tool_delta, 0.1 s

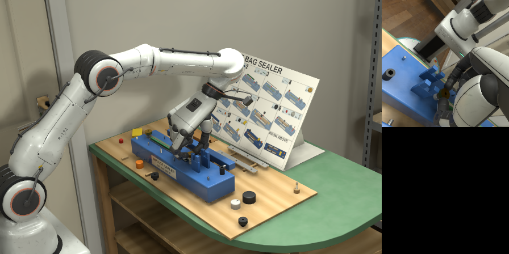R -51 869 1571, -12 98 13, -79 -2 -61, 8, tips 25 45 155, 25 86 156, 9 62 95, -14 59 85, -31 58 77. Base. Camera 960, -2 44 90, 100 5 0

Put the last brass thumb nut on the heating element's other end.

R500500503500500500492t500503499i500498499m500500500r500500500l500500500 B500500500
